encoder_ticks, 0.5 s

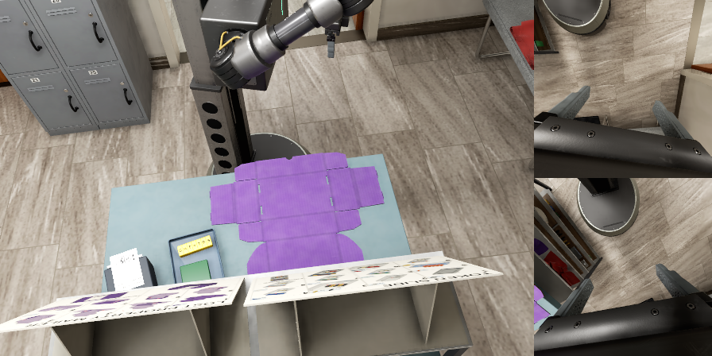R joints 124 -11 -95 118 -63 24 -137, 311 63 158, 0 0 -100, 0 100 0, 110. L joints -20 125 14 117 -65 24 134, 399 493 164, 0 0 -100, 0 100 0, 110. Torso joints 695. Base. Camera 476 -1216 1279, -19 52 -83, 97 23 -8
3458,1925,962,3387,1331,2317,485,110,1815,3473,2209,3383,1307,2325,3568,110,695,0,0,2048

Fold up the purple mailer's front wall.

3458,1927,963,3390,1331,2317,486,110,1816,3473,2210,3385,1307,2324,3570,110,695,0,0,1886
